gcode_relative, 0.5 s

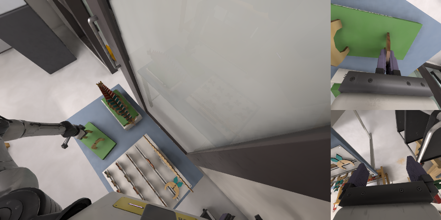R -23 -370 204, -30 7 -95, -62 -77 14, 94. L 230 616 93, 3 7 -100, 37 93 7, 6. Camera 215 14 940, 36 9 -93, 24 -97 0

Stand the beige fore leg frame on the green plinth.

T1 G91 G1 X0.1 Y0.1 Z0.0
T2 G91 G1 X4.6 Y7.3 Z-9.3 A-3.0 B1.0 C0.0 S0.0
